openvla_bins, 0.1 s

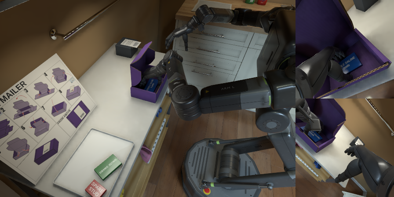R 168 -290 1122, -7 71 70, -99 -12 2, 96, tips 15 -9 124, 21 102 125, 4 103 126, -13 103 121, -27 101 104. L 20 -77 1074, -2 71 70, 94 26 -24, 69, tips 16 -5 124, 21 -88 125, 4 -88 125, -13 -89 121, -28 -94 107. Base. Camera 1539, 2 -71 -70

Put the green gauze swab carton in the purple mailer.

128 128 128 128 128 128 254 128 128 128 128 128 128 128 128 128 128 128 128 128 128 128 128 127 127 128 128 128 183 128 128 128 128 128 128 128 128 128 128 128 128 128 128 128 128 128 128
